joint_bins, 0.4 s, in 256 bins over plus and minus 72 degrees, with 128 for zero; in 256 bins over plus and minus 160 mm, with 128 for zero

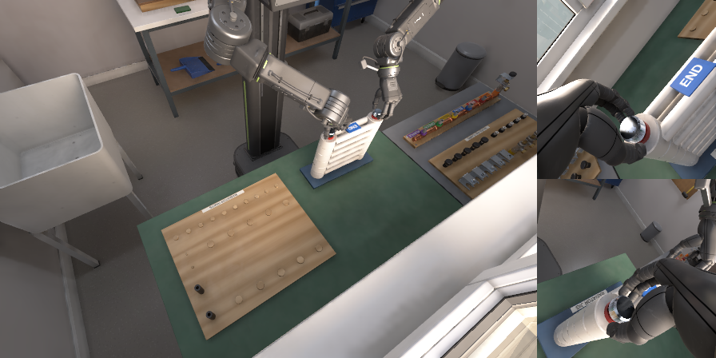R joints 79 34 -105 77 126 -59 -87, 496 -108 1033, 0 -1 -100, -39 92 -1, 34, tips 12 16 105, 20 62 105, 5 63 105, -8 33 55, -18 32 50. L joints 79 39 -110 109 33 -55 80, 503 95 1032, -2 0 -100, -97 26 2, 34, tips 13 -16 104, 20 -63 105, 6 -63 105, -8 -34 55, -18 -33 50. Torso joints 927. Base. Camera 885 -583 1642, -46 29 -84, 51 86 2

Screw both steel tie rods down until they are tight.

128 122 128 120 128 116 112 109 128 128 128 128 128 128 128 128 128 128 128 128 128 128 128 124 123 132 127 127 112 142 108 128 128 128 128 128 128 128 128 128 128 128 128 128 128 128 128 128 128 128
